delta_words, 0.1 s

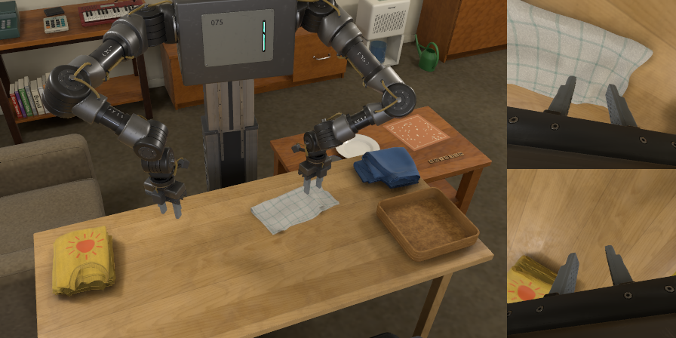R -244 1055 1067, 5 100 6, 90 -2 -43, 40. L 212 1195 1330, 0 100 -1, 81 1 59, 45. Base. Camera 2037, 0 64 77, 100 0 0

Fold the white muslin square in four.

R right 0 L left 24 up 1 near 15 tipaway 0 open 3 B500500500
